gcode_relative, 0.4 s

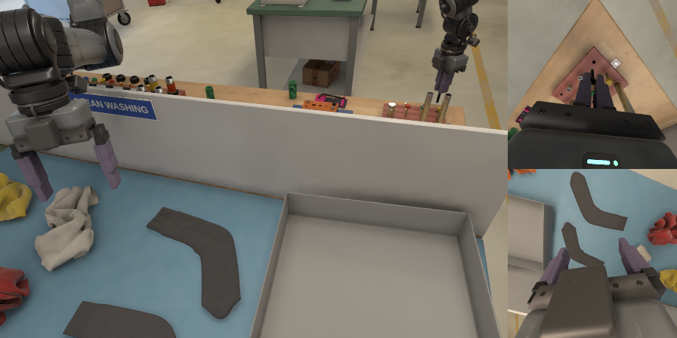R 598 -220 386, 24 0 -97, 0 -100 0, 94. L 97 735 115, 0 1 -100, 100 8 0, 11. Base. Camera 1017 15 727, -75 6 -66, 16 98 -9

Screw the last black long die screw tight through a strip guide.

T2 G91 G1 X-17.5 Y-77.4 Z20.3 A0.7 B-0.1 C28.9 S0.0
